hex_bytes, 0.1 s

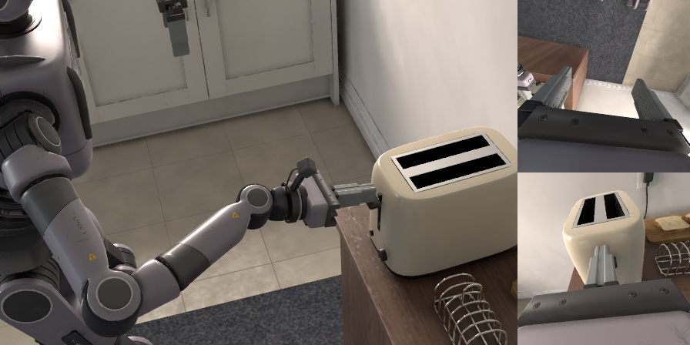R 101 1016 1115, 94 20 29, 29 0 -96, 0. L -217 798 1329, 0 100 0, -24 0 97, 94. Camera 1185, -6 65 76, 100 9 0

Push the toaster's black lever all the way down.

75C80582A800800800FF2800800800800800800000
